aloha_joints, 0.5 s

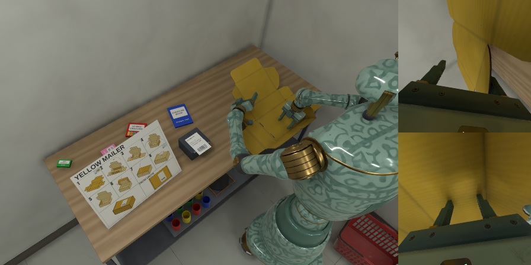R joints 41 34 -61 99 78 -91 -23, 431 -126 819, 9 23 -97, -97 -21 -14, 55. L joints 37 13 -39 64 119 -31 -38, 613 12 919, 58 -80 -15, 56 53 -64, 85. Torso joints 375. Base. Camera -220 761 2057, 52 -28 -80, -46 -89 1
[0.642, 0.230, -0.682, 1.125, 2.082, -0.536, -0.659, 0.77, 0.718, 0.585, -1.063, 1.721, 1.355, -1.582, -0.407, 0.50, 0.375, 0.000, 0.000, 0.000]

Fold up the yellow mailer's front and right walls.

[0.543, 0.113, -0.386, 1.042, 2.405, -1.122, -1.238, 0.25, 0.775, 0.519, -1.085, 1.570, 1.501, -1.667, -0.422, 0.50, 0.375, 0.000, 0.000, 0.000]
